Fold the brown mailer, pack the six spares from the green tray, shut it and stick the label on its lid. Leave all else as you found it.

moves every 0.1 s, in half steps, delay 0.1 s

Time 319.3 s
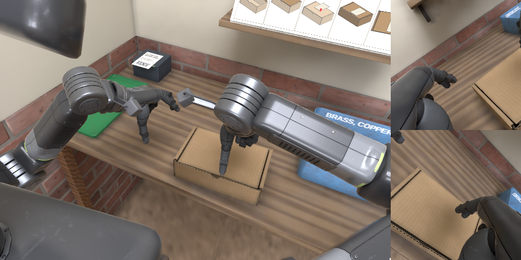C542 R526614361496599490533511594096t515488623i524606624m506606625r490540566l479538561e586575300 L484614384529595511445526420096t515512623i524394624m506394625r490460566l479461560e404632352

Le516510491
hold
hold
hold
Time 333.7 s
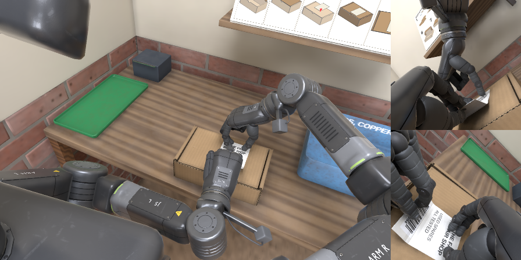C542 R535630383500600500407500537024t515527624i523566625m506566625r490540566l478539560e583588304 L528626364512563576477577440000t515462625i523450626m506450624r490457556l478459551e444626344

L498498499
hold
Rm500501501
Ri501500500
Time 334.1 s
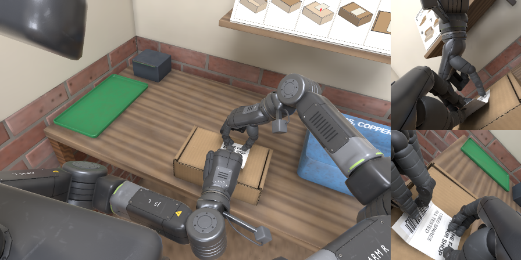C542 R535630383500600500407500537024t515527624i523566625m506566625r490540566l478539560e583588305 L528626364512563576477577440000t515462625i523450626m506450624r490457556l478459551e444626344

L500496500t500496499i500502499m500501499
L501492503t501500500i500499500m500501500
L499490504t500501500m500499500
L499490504t500501499i501495501m500498500
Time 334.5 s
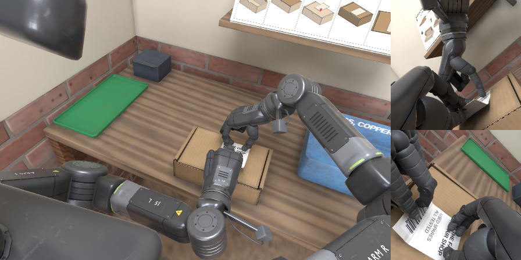C542 R535630383500600500407500537024t515527624i524566625m506566625r490540566l478539560e583588305 L528625364512563576477577440000t515463625i523451625m506450624r490457556l478459551e445626344

Rm500502501 L499492504t500501500i500495501m500497500
Lt500502499i500496500m500496500
Ri499500500 Lt500508500i500486501m500491501r500501504l500501502
Lt501511500i501485501m500490501l500502505
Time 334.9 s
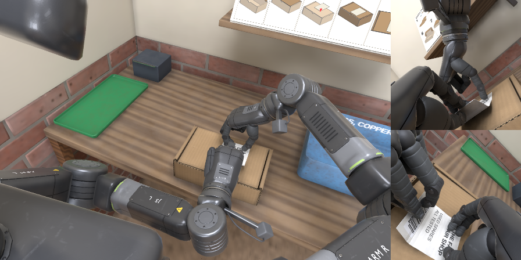C542 R535630383500600500407500537024t515527624i524566625m506566625r490540566l478539560e583588305 L529624365512563576477577440002t514465624i522451625m506446624r490457556l478459551e445626344

Lt501510500r500502507l500501504
Lt501507499i501495499m501496500
Rm500503501 Lr500499503l500500502
Lt501501499r500500502
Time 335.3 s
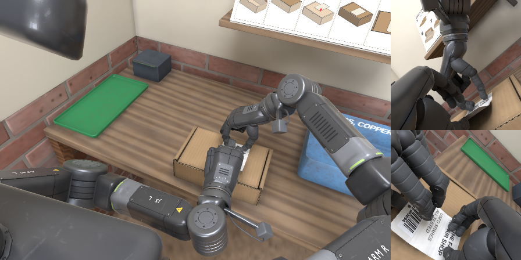C542 R535630383500600500407500537024t515527624i523566625m506566625r490540566l478539560e583588305 L529624365512563576477577440025t515476624i524437626m506437625r490459563l478460556e445626344

Lt500499500r500500502
Lt500498500l501500502
Lt500497501
Rt500500501i501500500 Lr500501501
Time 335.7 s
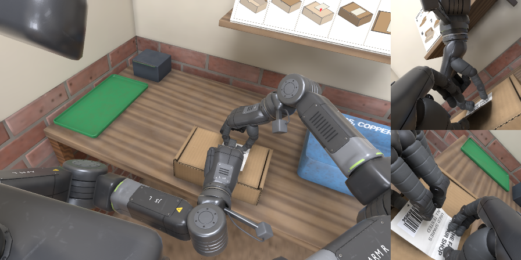C542 R535630383500600500407500537024t515527624i523566625m506566625r490540566l478539560e583588305 L529624365512563576477577440024t515476624i524437625m507437625r490459565l478460558e445626344

Lt501497501
Rm500503502 Ll500501501
Lt501498500
L498502496
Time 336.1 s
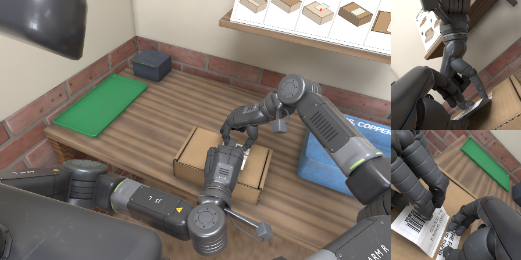C542 R536630383500600500407500537024t515528625i524566625m506567625r490540566l478539560e583588305 L529624365512563576477577440021t515473625i524437625m507437625r490460566l479461559e445626344

Rt499499500i499500500 L497508493t500499500
Rm501502501 L495510489
Rt499499499 L493504486e501512488
L492500483e500516483
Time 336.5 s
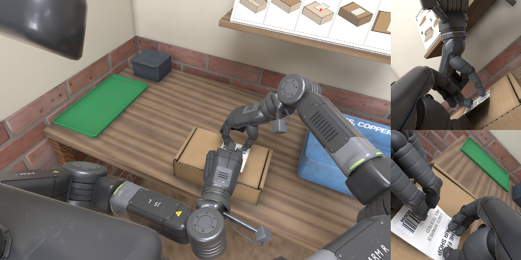C542 R535630383500600501407500537024t515527625i523566625m506566626r490540566l478539560e583588305 L528626363512563576477577440020t515471625i524437625m507437625r490460566l479461560e444626344

L491498482t500499500e501518481
Rt499500500m500503501 L488496475e498522477
L485494466e500528468
L481478456e504522469
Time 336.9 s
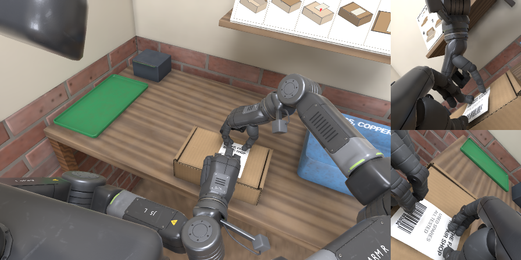C542 R535630383500600501407500537025t515527624i523566625m507566625r490540566l478539560e583588305 L526626359512563576477577440019t515471625i524437625m507437625r490460566l479461560e444630340

L479462449e511516469
L477446444e523496484
L477446448e531476504
L485462468e524474511
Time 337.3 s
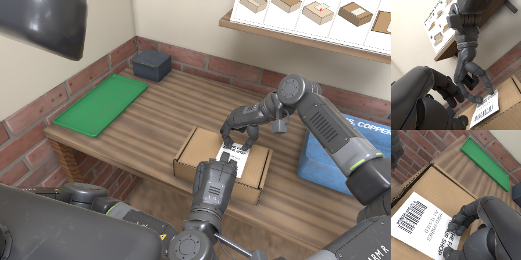C542 R536630383500600501407500537024t515527624i523566625m507567625r490540566l478539560e583588305 L522618348512563576477577440019t515470625i524437625m507437625r490460566l479461560e446634335

hold
Rm500502501 L498498499
hold
hold
R497498498m500502502 L481494518t500503500i500496500m500496500e479516498
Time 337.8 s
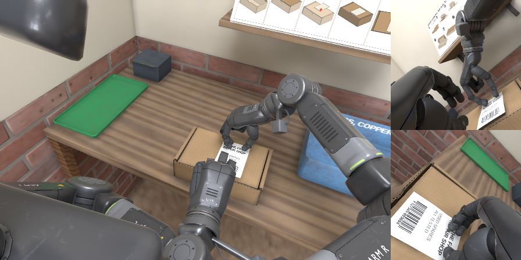C542 R536630383500600501407500537024t515527624i523566625m506567625r490540566l478539560e583588305 L521615345512563576477577440019t515470625i524436625m507437625r490460566l479461560e448630336

R496488495 L463490538500502500500t500509500i500490500m500490500e457524510
R491486484 L445488553500506500500t500514500i500486500m500485500e439516529
R488488475m500500499 L439486558500506500500t500517500i500483500m500483500
R485492466m500498498 L436484563500506500500t500518500i500483500m500483500
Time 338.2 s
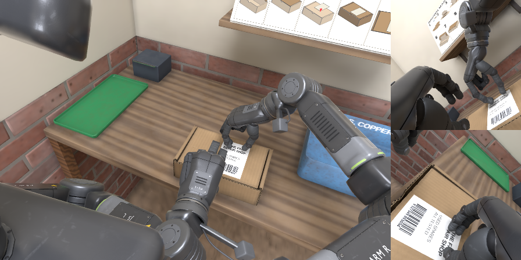C542 R535629382500600500407500537026t515527624i523566625m506569627r490540566l478539560e583588304 L515614352513564576475576440036t515478625i524428625m507427625r490460566l479461560e441634339

R485496461 L434484566502506501500t500519500i500482500m500483500e416508532
R487502469 L433484568502508501500t500518500i500483500m500482500e412514520
R492506480 L433484568500508500500t500517498i500483498m500483500e409506521
R495508489 L432484570501506498500t500511498e406494529
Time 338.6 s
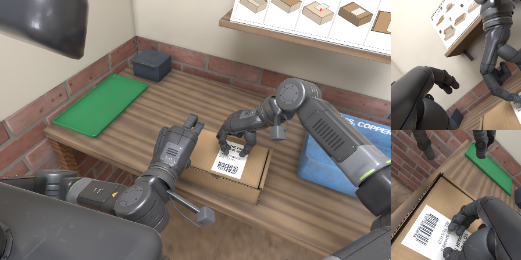C542 R532628375500600500407500537025t515527624i523566625m506567625r490540566l478539560e586588299 L502611366517564575472576442082t515501625i524405626m507405625r490460566l479461560e424635346

R498508496 L432482570501506498500i500495499e403482529
R497510498 L432484570500506500500e401478525
R498508499 L435484565500506500500e406476519
R498508499 L457490539e440484510
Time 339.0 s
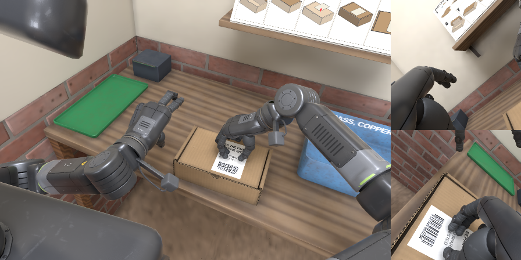C542 R532630374500600500407500537025t515527624i523566625m506567625r490540566l478539560e586588298 L489608381521564574469576443096t515512623i524394624m507394625r490460566l479461560e404632351

R498506499t501501500 L484494513501502498500
R497496493m500500501 L500498500
R494488487i501500500
R486486464
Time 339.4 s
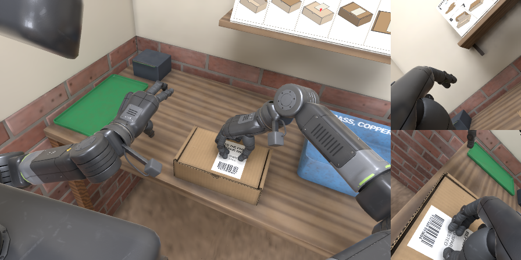C542 R532630374500600500407500537024t515527624i523566625m506566625r490540566l478539560e586588298 L484606386523563574468577444096t515512623i524394624m507394625r490460566l479461560e396630353

R476490446
R479500452
R490508476
R494514494
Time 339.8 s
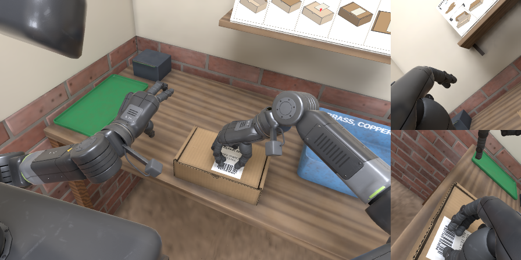C542 R529629366500600500407500537024t515527624i524566625m506566626r490540566l478539560e589588292 L484606386522563574468577444096t515512623i524394624m507394625r490460566l479461560e396630353

R498514499
R498508499
Rt499500500m500501500
hold
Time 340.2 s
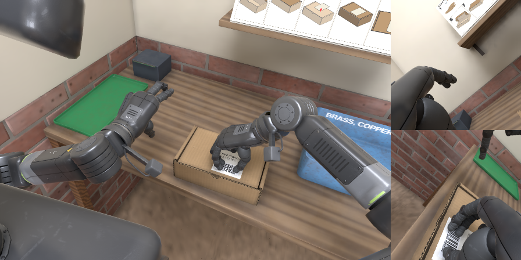C542 R528631365500600501407500537023t515527624i524566625m506565625r490540566l478539560e589589292 L484606386522563574468577444096t515512623i524394624m507394625r490460566l479461560e396630352

Rm500502500
Ri499500500
hold
Rm500501501
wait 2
L499500502
Ri500501500
Rm500501501
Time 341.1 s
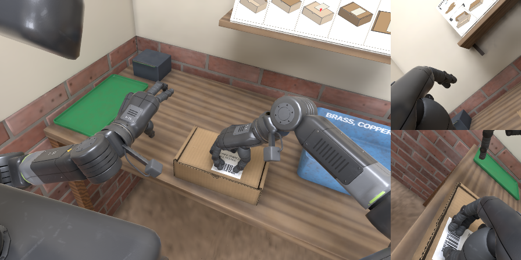C542 R528631365500600500407500537024t515528624i523566625m506566625r490540566l478539560e589589292 L484607386522563574468577444096t515512623i524394624m507394625r490460566l479461560e396630352

hold
Rt499499501
hold
R501490498i500499500
R505458496m500501501e504478498
R518428488500506500500t500494500i500505500m500506500
R537420474500514500500t501489499i500511500m500510499
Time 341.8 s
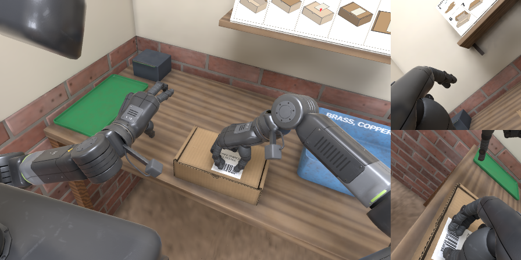C542 R529628365500600500407500537025t514527625i523566625m506567626r490540566l478539560e589587292 L484607386522563574468577444096t515512623i524394624m507394625r490460566l479461560e396631352

R557428461500520500500t501485499i500516500m500515499
R570432453500522500500t500483500i500517500m500517500
R577434450500524500500t500482500i500518500m500517500
R577436450500524500500t500482500i500514500m500517500
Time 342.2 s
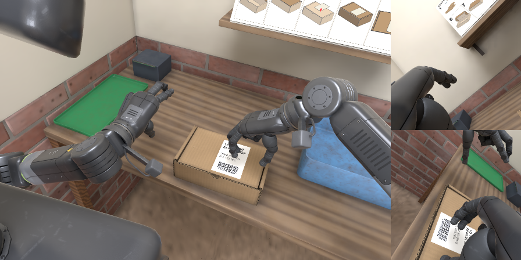C542 R540613358500600500412500548055t515512624i523582625m506582625r490540566l478539560e593580280 L484607386522563574468577444096t515512623i524394624m507394625r490460566l479461560e396630352

R560450461498520499500t500483499i500516500m500517500
R528472480t500487498i500512499m500513500
R503492495
Ri500503499
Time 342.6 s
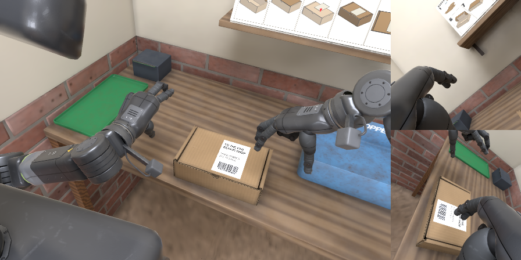C542 R552603350500600500419500559096t515490624i524603625m506603626r490540566l478539560e595577268 L484607386522563574468577444096t515512623i524394624m507394625r490460566l479461560e395630352

R497500501500500500500
hold
hold
hold
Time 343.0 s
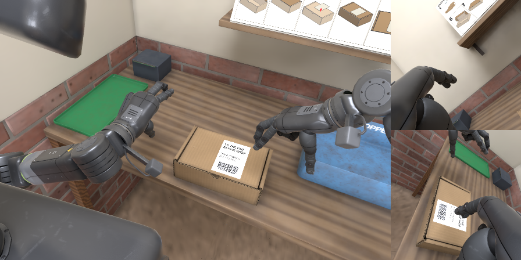C542 R552603350500600500419500559096t515488623i523603625m506606625r490540566l478539560e595577268 L484607386522563574468577444096t515512623i524394624m507394625r490460566l479461560e395630352

hold
hold
hold
hold
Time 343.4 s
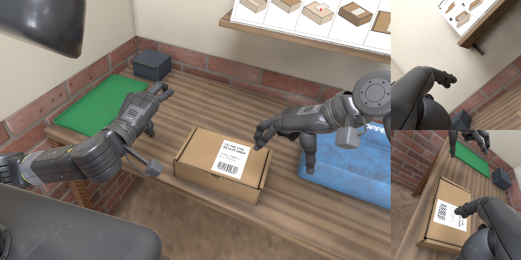C542 R552603350500600500419500559096t515488623i523603625m506606625r490540566l478539560e595577268 L484607386522563574468577444096t515512623i524394624m507394625r490460566l479461560e395630352

hold
hold
hold
hold
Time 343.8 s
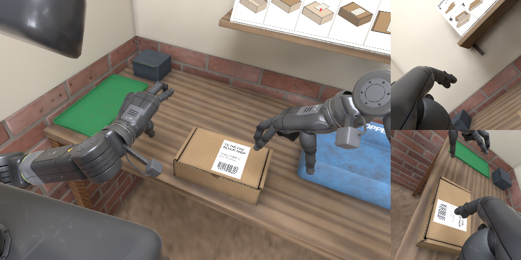C542 R552603350500600500419500559096t515488623i523603625m506606625r490540566l478539560e595577268 L484607386522563574468577444096t515512623i524394624m507394625r490460566l479461560e395630352

done
